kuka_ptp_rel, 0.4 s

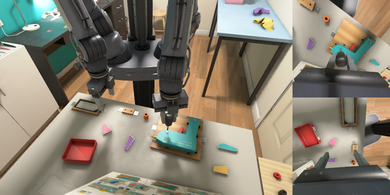R joints -10 28 0 122 -33 38 -32, 371 -160 149, 0 0 -100, -94 35 0, 80. L joints -38 50 -27 99 0 40 23, 467 77 124, 1 3 -100, -10 99 2, 31. Torso joints 557. Base. Camera 850 -16 616, -72 2 -70, 6 100 -2

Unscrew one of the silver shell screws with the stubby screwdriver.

L: PTP_REL {A1 10.19, A2 -3.39, A3 13.53, A4 0.72, A5 -15.14, A6 0.03, A7 -40.38}
L: GRIP(0.0)
